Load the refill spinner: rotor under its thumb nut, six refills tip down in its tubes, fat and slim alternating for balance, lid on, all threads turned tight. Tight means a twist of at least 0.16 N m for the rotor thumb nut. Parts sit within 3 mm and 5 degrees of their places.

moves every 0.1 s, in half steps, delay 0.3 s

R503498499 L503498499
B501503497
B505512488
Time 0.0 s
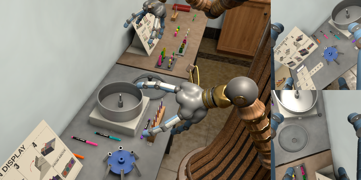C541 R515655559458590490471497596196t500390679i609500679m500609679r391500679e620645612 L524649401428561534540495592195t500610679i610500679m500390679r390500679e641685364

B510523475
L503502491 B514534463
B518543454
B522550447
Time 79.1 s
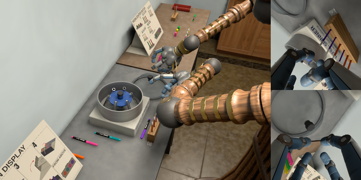C541 R538711558444574537443434548040t500470678i530500679m500530679r470500679e662613567 L543711494430570512569571488047t500470633i517500679m500403679r483500679e536650398

L501498496
hold
hold
R501498498
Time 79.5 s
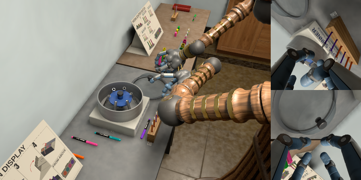C541 R542717563439570537440429537040t500470678i530500679m500530679r470500679e664607568 L543711496430570512569571488047t500469633i517500679m500403679r483500679e537649400

L501500498
L501512498
L499524497
L498536499499500497500
L498542499
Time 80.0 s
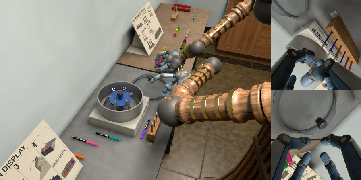C541 R542717563439570537440429537040t500470678i530500679m500530679r470500679e664607568 L543711496430570512569571488047t500470633i517500679m500403679r483500679e537650400

L499538497500500500500e509508503
L499526497
L501510498
hold
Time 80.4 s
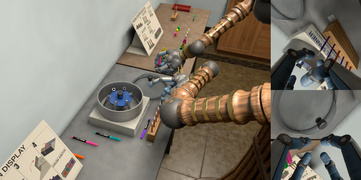C541 R542717563439570537440429537040t500470678i530500679m500530679r470500679e664607568 L542719496431571511570570488047t500470633i517500679m500403679r483500679e539652399

hold
hold
hold
hold
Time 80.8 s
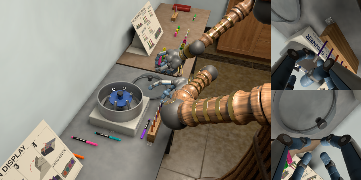C541 R542717563439570537440429537040t500470678i530500679m500530679r470500679e664607568 L542723496430571511570571488047t500469633i517500679m500403679r483500679e539653399

L501498498
hold
L501498498
hold
L501498498
Li497500500r503500500
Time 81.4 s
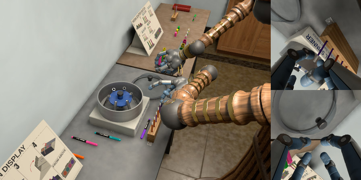C541 R542717563439570537440429537040t500470678i530500679m500530679r470500679e664607568 L542723496430571511570570488047t500469633i517500679m500403679r483500679e539653399

hold
hold
Li497500500r503500500
Li497500500r503500500
Lr504500499
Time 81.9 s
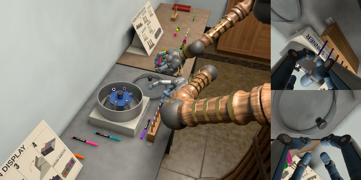C541 R542717563439570537440429537040t500470678i530500679m500530679r470500679e664607568 L542723496430571511570570488047t500469633i516500679m500403679r484500679e539653399

Li496500499r505500498
Li495500498r505500498
Li495500497r506500497
Li494500497r506500497
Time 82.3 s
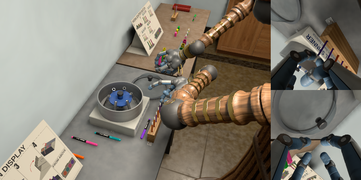C541 R542717563439570537440429537040t500470678i530500679m500530679r470500679e664607568 L542723496430571511570570488047t500470633i513500679m500403679r488500679e539653399

Li494500496r506500496
hold
hold
Rt500504501i503500500m500503500r497500500
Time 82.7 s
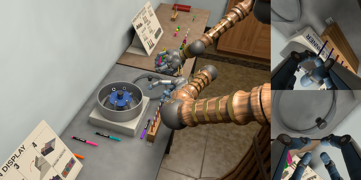C541 R542717563439570537440429537040t500470678i530500679m500530679r470500679e664607568 L542723496430571511570570488047t500469633i511500678m500403679r490500678e539653399

Rt500505500 Li495500498
Rt500509496m500507502r497500500
Rt500512494i503500500m500507502r497500500
Rt500511494m500507502
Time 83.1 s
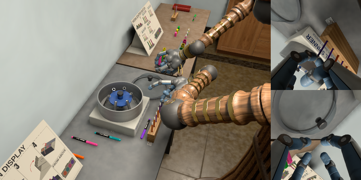C541 R542717563439570537440429537040t500472679i531500679m500531679r469500679e664607568 L542723496430571511570570488047t500469633i511500678m500403679r490500678e539653399

Rt500509496m500507502
Rt500508496m500507502
Rt500508496m500507502
Rt500507496m500507502
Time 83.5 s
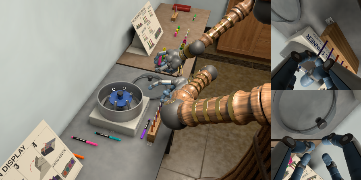C541 R542717563439570537440429537034t500485673i534500679m500538681r466500679e664607568 L542723496430571511570570488047t500470633i511500678m500403679r490500678e539653399

Rt500507496m500507501
Rt500507496m500507501
Rt500506497m500507501
Rt500509492m500507501
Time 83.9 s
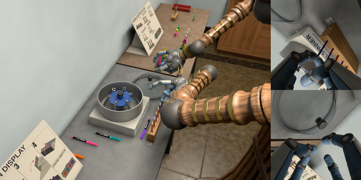C541 R542717563439570537440429537033t500494668i534500679m500546683r466500679e664607568 L542723496430571511570570488047t500470633i511500678m500403679r490500678e539653399

Rt500508494m500507501 L501486498
Rt500508494m500507501 L501470498
Rt500508494m500507501 L501446498
Rt500508494m500507501 L501428496e482474509
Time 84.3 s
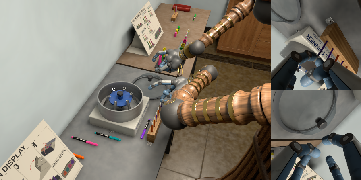C541 R542717563439570537440429537032t500503662i534500679m500554684r466500679e664607568 L542723496430571511570570488047t500469633i511500678m500403679r490500678e539653399

Rt500508493m500507500 L501418496503502503500e476468509
Rt500507493m500506500 L497414497506504508500e473468503
Rt500507493m500505500 L485410495511508512500e468466495
Rt500507493m500505500 L470406496514510515500e458458485
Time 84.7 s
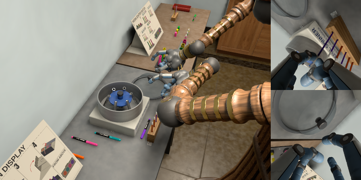C541 R542717563439570537440429537030t500513655i534500679m500563685r466500679e664607568 L542710496430571512570571488047t500470633i511500678m500403679r490500678e536650399

Rt500507492m500505499 L448416492515510518500e452456475
Rt500506492m500504499 L429432492514512520500e448458461
Rt500506492m500504499 L412456492515512518500e448462448
Rt500505493m500505499 L403474494516510516500e453466441
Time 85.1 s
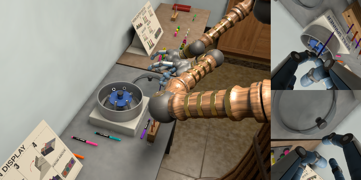C541 R542717563439570537440429537027t500522646i534500679m500569685r466500679e664607568 L537690496426563523562578490047t500470633i511500678m500403679r490500678e528642397

Rt500503495m500506500 L399488492514510515500e458472439
Rt500502496m500506499 L399498492512510515500e464476439
Rt500501497m500506499 L397504492510510514500e470480441
L399508492511510512500e475482445
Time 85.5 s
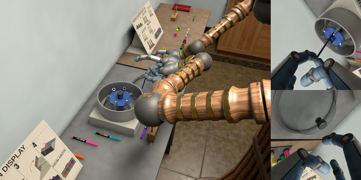C541 R542717563439570537440429537025t500529636i534500679m500574684r466500679e664607568 L516681495421549535551586494047t500469633i511500678m500403679r490500678e517634385

Rm500505499 L415516496511508510500e485490459
Rt500500501m500505499 L432522500507506509500e494498475
Rm500505499 L456524504504504506500e501506492
Rt500500499m500505499 L479522505e504508501
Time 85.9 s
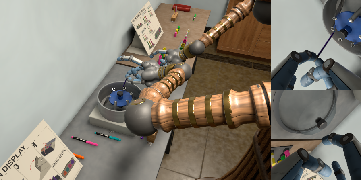C541 R542717563439570537440429537030t500531633i534500679m500580683r466500679e664607568 L494682494419538544542591498047t500470633i511500678m500403679r490500678e510629372

Rt500500499m500505499 L497514503
Rm500505499
Rm500505499
Rt500500501m500505499
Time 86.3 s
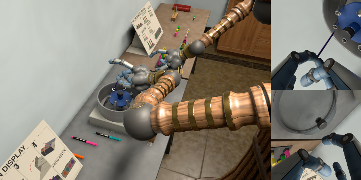C541 R542717563439570537440429537035t500531633i534500679m500586682r466500679e664607568 L485687496419534547538592499047t500470633i511500678m500403679r490500678e509629369

Rm500505499 L501498498
Rm500504498 L500502500504502499500
Rm500504498 L499506502507504498500
Rt500500499m500504498 L497512503
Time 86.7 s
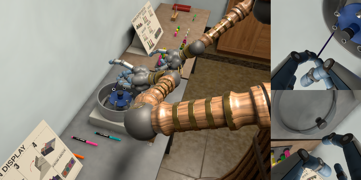C541 R542717563439570537440429537041t500531633i534500679m500591681r466500679e664607568 L485687496419534547539592499047t500469633i511500678m500403679r490500678e510630369

L494518504503502499500
Rt500500501 L495524507
Rt500500501m500501500 L495528509503500499500e509510516
Rt500500499 L489540513e513514524
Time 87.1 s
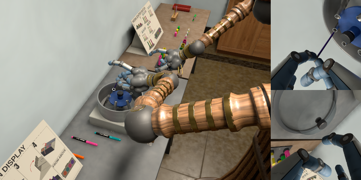C541 R542717563439570537440429537045t500531633i534500679m500596679r466500679e664607568 L484690497420534550540592502047t500470633i511500678m500403679r490500678e510631368

Rt500500499 L486550516e518520527
L488550515e519522526
L489542513e517518523
Rt500500501 L493532508e513514517
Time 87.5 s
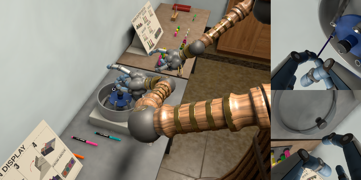C541 R542717563439570537440429537047t500531633i534500679m500597679r466500679e664607568 L482698500420534550540592503047t500470633i511500678m500403679r490500678e512634371

L497518503
L500506500
Rt500500499
hold
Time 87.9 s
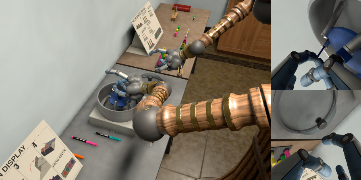C541 R542717563439571537440429537047t500531633i534500679m500597679r466500679e664607568 L480707503420533550540592503047t500469633i511500678m500403679r490500678e516638375

hold
Rt500500501 Li503500500r497500500
hold
Rt500500501
Rt500500499 Li503500500r497500500
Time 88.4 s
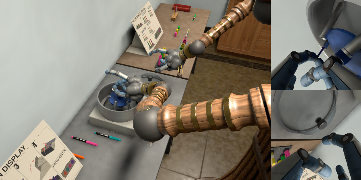C541 R542717563439570537440429537047t500531633i534500679m500597679r466500679e664607568 L479707503420534550540592503047t500470633i511500678m500403679r490500678e516639375

Rt500500499 Li503500500r497500500
Li503500501r497500501
Rt500500501 Lr497500501
hold
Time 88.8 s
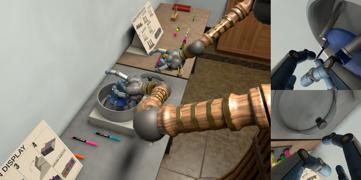C541 R542717563439570537440429537047t500531633i534500679m500597679r466500679e664607568 L479707503420534550540592503047t500470633i514500678m500403679r487500677e516639375

Rt500499500 Li501500500r498500501
Rt500500499
hold
hold
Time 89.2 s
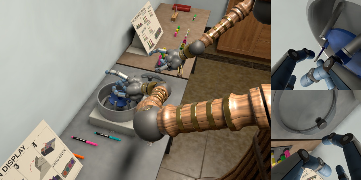C541 R542717563439570537440429537047t500531634i534500679m500597679r466500679e664607568 L479707503420534550540592503047t500469633i517500679m500403679r484500678e516639375

Rt500500501 L507490492
L513480486
Rt500499500 L522468478
Rt500500499 L531464471496502499500e484482480
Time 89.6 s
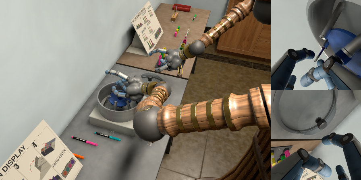C541 R542717563439570537440429537047t500531633i534500679m500597679r466500679e664607568 L480707503420534550540592503047t500469633i517500679m500403679r483500679e516639375

L543476456490504492500e479476469
L555490441483506488500e480478461
Rt500500501 L562498431480506485500e480478455
L566502428479506482500e481478457
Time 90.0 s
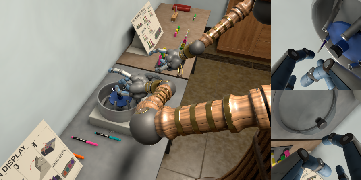C541 R542717563439570537440429537047t500531633i534500679m500597679r466500679e664607568 L485701498421536550541591500047t500470633i517500679m500403679r483500679e514637371

L568508426477508481500e484478461
R503498499t500500499 L568510426477508481500e485478463
L566514426477508481500e488480468
L566516426477508481500e489482471
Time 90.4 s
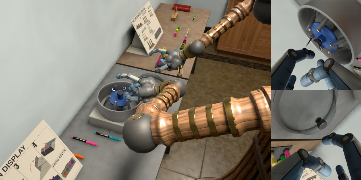C541 R542717563439570537440429537047t500531634i534500679m500597679r466500679e664607568 L499702483429552548552584485047t500469633i517500679m500403679r483500679e509632360

Rt500500501 L566518426477508481500e491482476
Rt500500501 L566520428477506481500e495488479
L558522436478506484500e497492484
L551528446482506485500e498496489
